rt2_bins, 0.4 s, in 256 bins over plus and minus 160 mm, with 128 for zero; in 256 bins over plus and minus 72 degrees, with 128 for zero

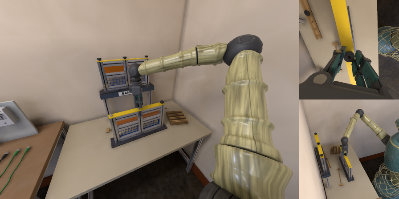R 676 -286 301, -2 -2 -100, -83 56 0, 28. Base. Head -31 30. Camera 128 -47 679, 74 -44 -50, -51 -86 0

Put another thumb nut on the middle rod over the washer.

0 128 128 119 128 128 128 210 128 128 128 128 128
